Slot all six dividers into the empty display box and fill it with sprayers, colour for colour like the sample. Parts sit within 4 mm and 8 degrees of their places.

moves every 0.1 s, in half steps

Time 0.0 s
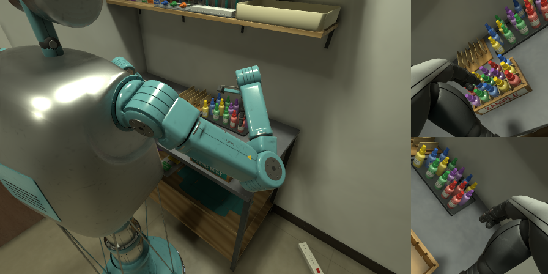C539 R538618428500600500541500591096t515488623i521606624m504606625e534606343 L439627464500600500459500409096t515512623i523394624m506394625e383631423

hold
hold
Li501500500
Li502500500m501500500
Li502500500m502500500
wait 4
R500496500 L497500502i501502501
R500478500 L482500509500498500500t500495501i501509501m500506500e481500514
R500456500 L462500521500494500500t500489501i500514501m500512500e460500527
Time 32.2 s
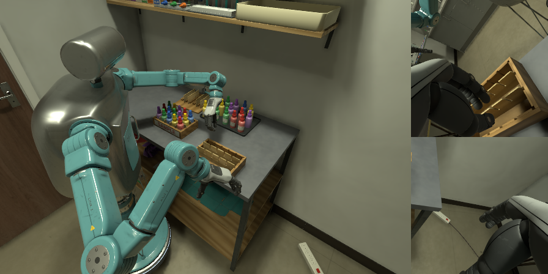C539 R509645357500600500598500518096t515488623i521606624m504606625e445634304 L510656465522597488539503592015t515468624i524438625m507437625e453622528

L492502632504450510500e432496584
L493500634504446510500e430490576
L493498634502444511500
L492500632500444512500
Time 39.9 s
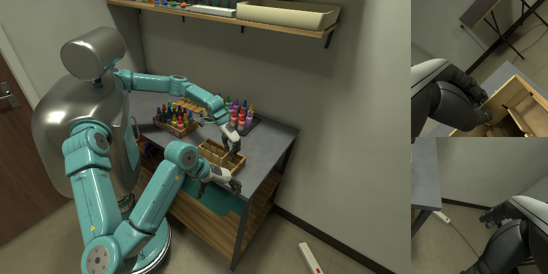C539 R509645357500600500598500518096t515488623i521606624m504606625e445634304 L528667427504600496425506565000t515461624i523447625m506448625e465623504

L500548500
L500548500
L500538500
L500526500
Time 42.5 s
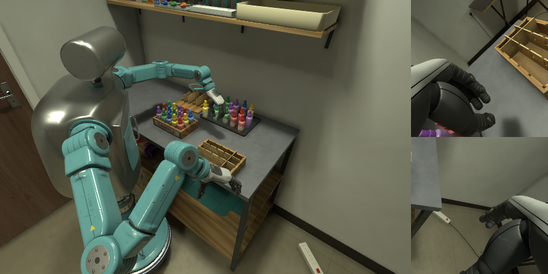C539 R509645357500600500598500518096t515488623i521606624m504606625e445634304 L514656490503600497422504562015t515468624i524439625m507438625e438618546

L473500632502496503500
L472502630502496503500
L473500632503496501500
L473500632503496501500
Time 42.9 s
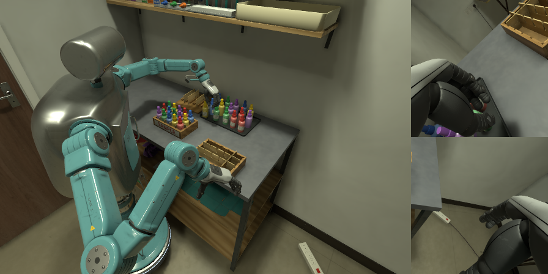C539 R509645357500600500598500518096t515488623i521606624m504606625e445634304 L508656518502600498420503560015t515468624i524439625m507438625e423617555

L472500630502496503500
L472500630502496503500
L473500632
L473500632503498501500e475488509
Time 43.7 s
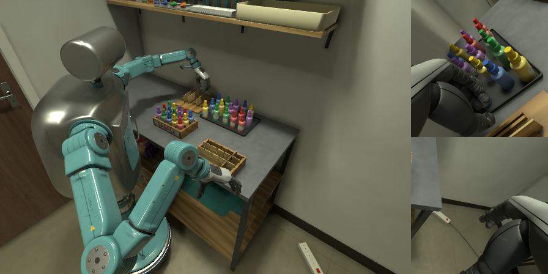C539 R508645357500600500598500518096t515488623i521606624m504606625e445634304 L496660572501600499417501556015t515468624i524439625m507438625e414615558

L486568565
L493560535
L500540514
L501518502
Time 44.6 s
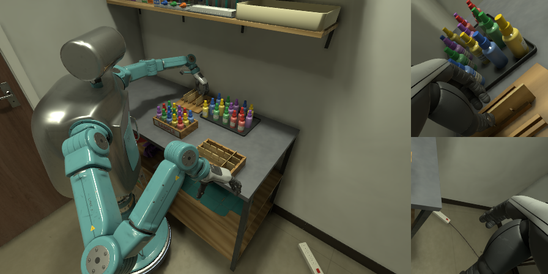C539 R509645357500600500598500518096t515488623i521606624m504606625e445634304 L495671578500600500417500556015t515468624i524439625m507438625e418620557

L499532498
L500532500t500496500m500505500
L501520502t500496500i500503500m500505500
L502508499t500496500i500503500m500505500
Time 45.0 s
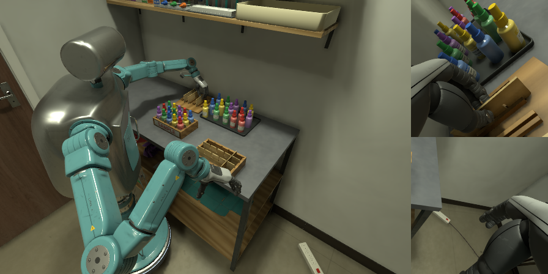C539 R509645357500600500598500518096t515488623i521606624m504606625e445634304 L495677578499600500417499556005t515463624i524442625m507445625e418622556

Lt500496500i500503500m500505500
Lt500496500i500504501m500504500
Lt500501500m500500499
Li500505500
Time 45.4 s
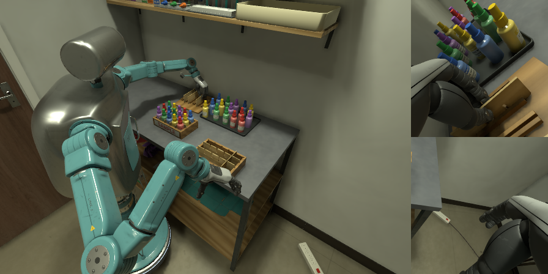C539 R508645357500600500598500518096t515488623i521606624m504606625e445634304 L495677578500600500417499556002t515463625i524446626m507446626e418622556

Lt500495499i499502499m499504499
Lt501489497i499503498m499507498
L500498500t501484495i499504498m499508497
L500478500i499505498
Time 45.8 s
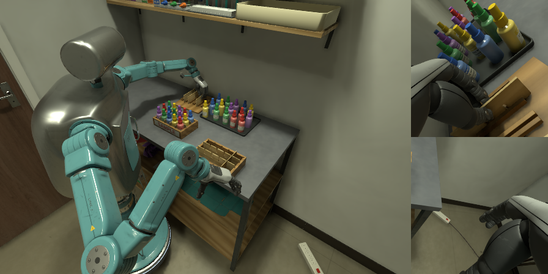C539 R509645357500600500598500518096t515488623i521606624m504606625e445634304 L495676578499600500417499556000t515461625i524447625m506448626e418622556

L500450500m499508496
L500414500
L500390496e494454509
L503384479
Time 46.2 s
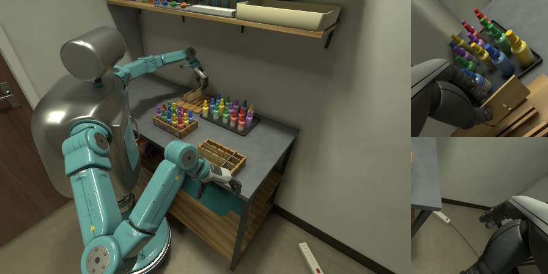C539 R509645357500600500598500518096t515488623i521606624m504606625e445634304 L495658577500600500417500556000t515461625i524447625m506448626e417616557

L508396455
L511430423
L517464395
L518488378499502498500
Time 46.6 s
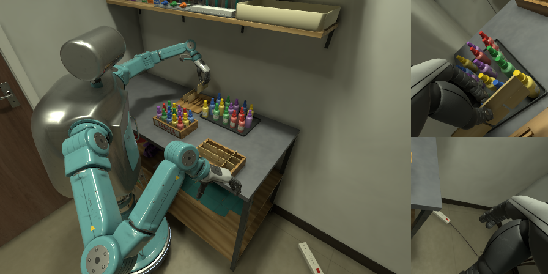C539 R508645357500600500598500518096t515488623i521606624m504606625e445634304 L498645560500600501417499556000t515461625i524447625m506448626e413611559

L520498370e497498502
L520500370497502499500
L520500370497502499500
L520500370497504499500
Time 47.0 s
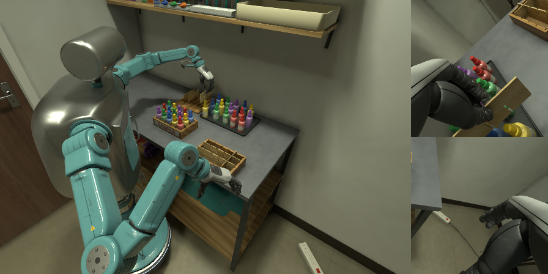C539 R508645357500600500598500518096t515488623i521606624m504606625e445634304 L502645532500600500418500557000t515461625i524447625m506448626e414611558

L522500369
L522500369498502497500
L520500370498502497500e554500476
L519500371e561496469
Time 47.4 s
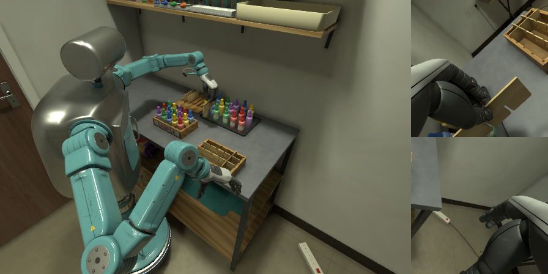C539 R508645357500600500598500518096t515488623i521606624m504606625e445634304 L507645505502600499419502558000t515461625i524447625m506448626e425613554

L520500370497504499500e567498463
L520500370
L521500371499502498500
L521498371499502498500
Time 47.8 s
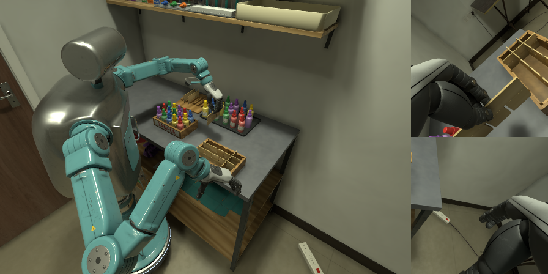C539 R509645357500600500598500518096t515488623i521606624m504606625e445635304 L512645477502600499420502560000t515461625i524447625m506448626e440612545

L520500370499502498500
L520500370499502498500
L520502372499502498500t500486495i499504498m500508495e563492416
L520508377e556494411
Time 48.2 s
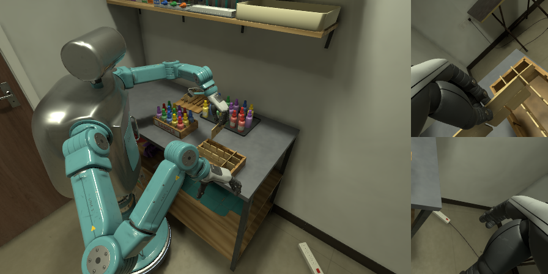C539 R509645357500600500598500518096t515488623i521606624m504606625e445634304 L516645450502600498421503561000t515461625i524447625m507449625e455612528

L517522386499502498500e544504416
L513548414
L508568448
L504558476
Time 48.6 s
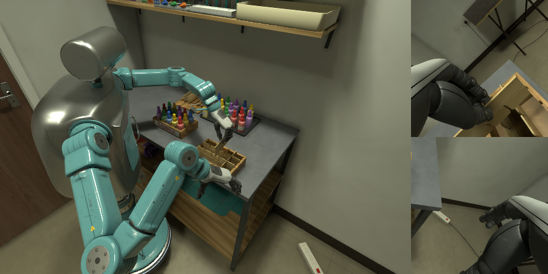C539 R509645357500600500598500518096t515488623i521606624m504606625e445634304 L519655434502600498421503562000t516461625i524446625m508449625e463615514

L500538493
L500518500
hold
hold
hold
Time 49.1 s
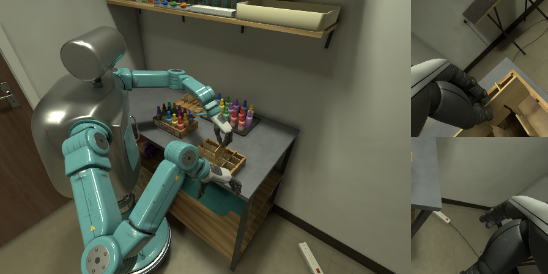C539 R509645357500600500598500518096t515488623i521606624m504606625e445634304 L519659434503600498421504562000t516461625i524446625m508449625e462618513

L502502499497512502500
L504506500496522505500
L504508500498516504500
L502508499
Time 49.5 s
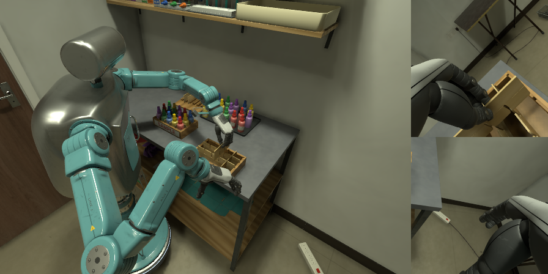C539 R509645357500600500598500518096t515488623i521606624m504606625e445634304 L520660434501600496428503569000t516461625i524446625m508449625e462619513

L500512500500502500500
L500518500
L500530500
L500540500
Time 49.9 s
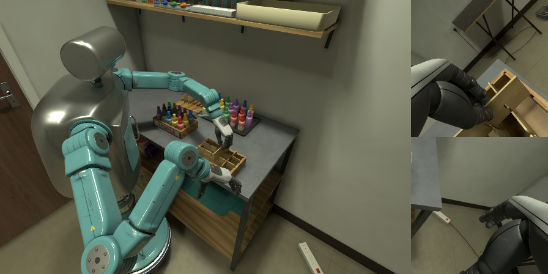C539 R509645357500600500598500518096t515488623i521606624m504606625e445634304 L520664434500600496428503570000t516461625i524446625m508449625e462621513

L500548500
L500550500e496518498
L498544501
L500532500
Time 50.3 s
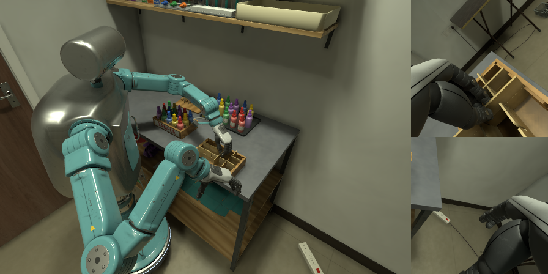C539 R509645357500600500598500518096t515488623i521606624m504606625e445634304 L520674434500600496429503570000t516461625i524446625m508449625e461626512

L500518500
hold
Li499504499m498509496
hold
hold
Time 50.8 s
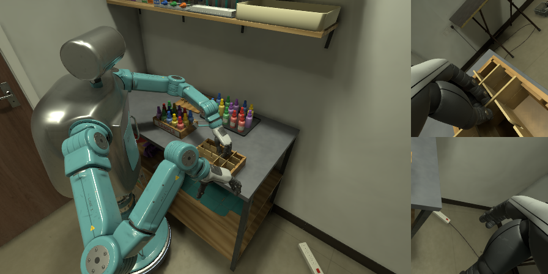C539 R508645357500600500598500518096t515488623i521606624m504606625e445634304 L520676434501600496428503570000t515461625i524446625m507449625e461627512

L500500500t500493498i500502499m499505498
L500498500t500499500i500500499m501500500
Lt500501500i500499500m501499500
L500496500t500501499i500498500m501498499
L500492500t500502499i500498500m500498499
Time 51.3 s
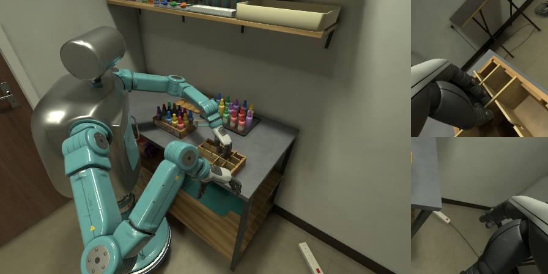C539 R509645357500600500598500518096t515488623i521606624m504606625e445634304 L520675434500600496428503570002t516463625i524445625m508447625e461627512

L500484500t500503500i500497500m500497500
L499468503t500507500i500493500m499491500
L498448508t500505500i500494500
L492424533
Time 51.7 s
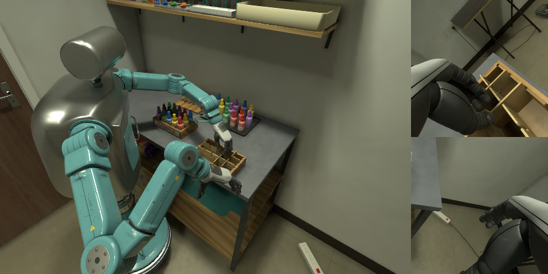C539 R509645357500600500598500518096t515488623i521606624m504606625e445634304 L519669435501600496428503570014t516468624i524439625m507439625e461624513

L485414563500498500500
L477434596
L471462619501498502500e449476593
L468484630501496502500t499500500
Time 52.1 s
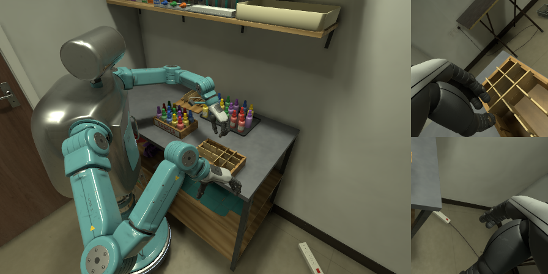C539 R509645357500600500598500518096t515488623i521606624m504606625e445634304 L515655453501600496427503569016t516469624i524438625m507437625e454617529

L467496633503496501500
L468502635503496501500
L468502635501496502500
L468502635501494502500
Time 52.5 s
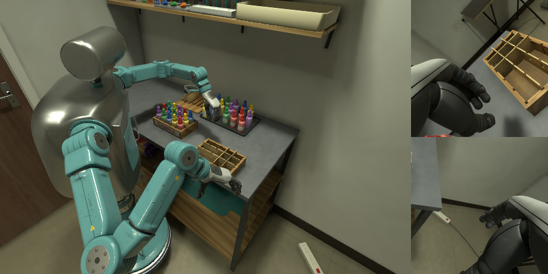C539 R509645357500600500598500518096t515488623i521606624m504606625e445634304 L508654481501600497425503566016t515469624i524438625m507437625e437617547

L467500633501494502500e413488556
L467500633501494502500e414486547
L467500633503494501500e417488537
L468500635503496501500e426486529
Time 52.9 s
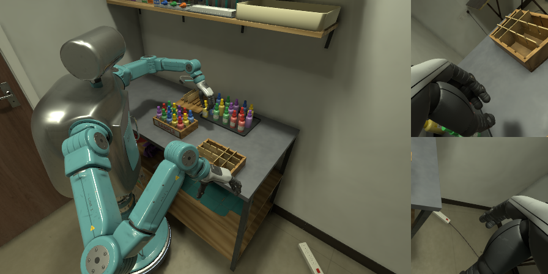C539 R509645357500600500598500518096t515488623i521606624m504606625e445634304 L501654509501600498422502563016t515469624i524438625m507437625e418615557

L468502635501496502500
L470500634501494502500
L467500633503494501500
L467500633503494501500
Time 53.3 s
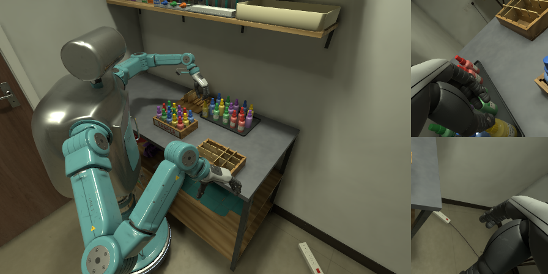C539 R508645357500600500598500518096t515488623i521606624m504606625e445634304 L494654537501600498420502560016t515469624i524438625m507437625e405613561

L467500633
L467502633501496502500
L467504633503496501500
L468516630503496501500
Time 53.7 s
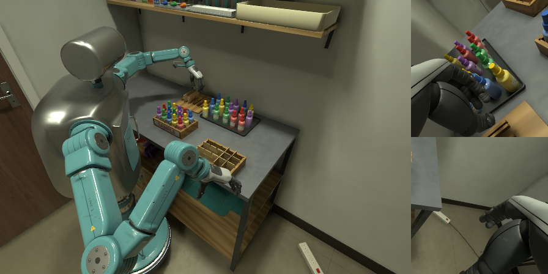C539 R508645357500600500598500518096t515488623i521606624m504606625e445634304 L486655566501600499418501558016t515469624i524438625m507437625e401612561

L473532623
L479558595501498502500
L486576565e534516491
L492566533
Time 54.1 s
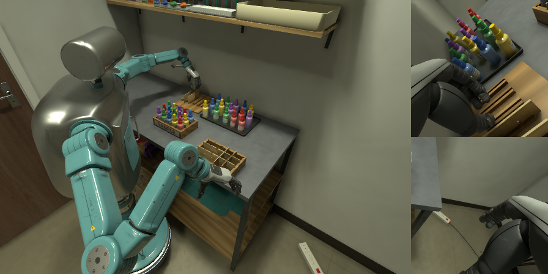C539 R509645357500600500598500518096t515488623i521606624m504606625e445634304 L481665586500600499417501556016t515469624i524438625m507437625e408615560

L498542513
L501522502503500501500
hold
hold
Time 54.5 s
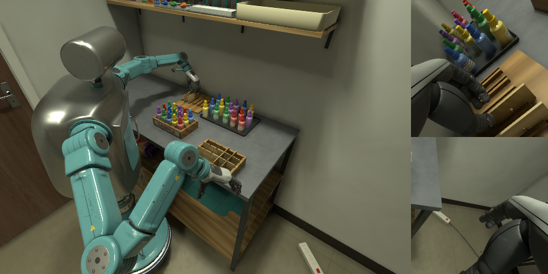C539 R509645357500600500598500518096t515488623i521606624m504606625e445634304 L481671588500600500417500556016t515469624i524438625m507437625e409617559

hold
L497516499t500495500i500504500m500504500
L497532499
L499532498i500504500m500505500
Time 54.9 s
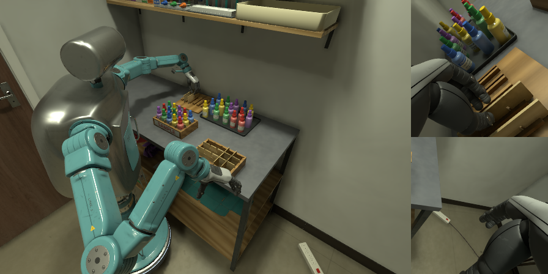C539 R508645357500600500598500518096t515488623i521606624m504606625e445634304 L480674588500600500417500556010t515466624i524440625m507440625e409618559

L500520500t500496500i500505500m500505500
L500508500t500496500m500505500
Lt500496500i500505500m500505500
Lt500496500i500505500m499505500
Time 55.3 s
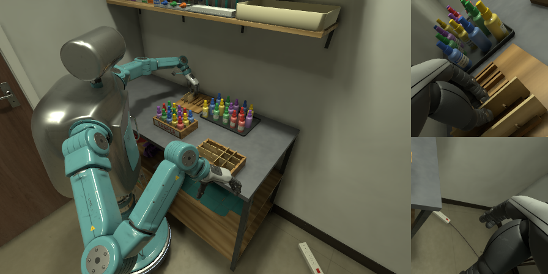C539 R508645357500600500598500518096t515488623i521606624m504606625e445634304 L480677588500600500417500556002t515462624i524445625m507446625e409619559

Lt500498500i499501500m499501500
Lt501493497i499502498m499502498
L500502500t501488495i498503498m500504497
Lt502487495i499505498m500506497
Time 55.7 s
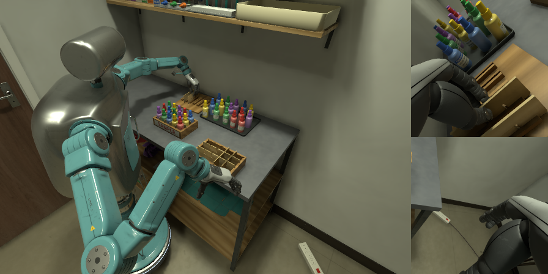C539 R509645357500600500598500518096t515488623i521606624m504606625e445634304 L480677588500600500417500556000t515460624i524446625m506446625e409619559

L500496500
L500476500t501489496i499506498
L500448500m499506497
L500414500
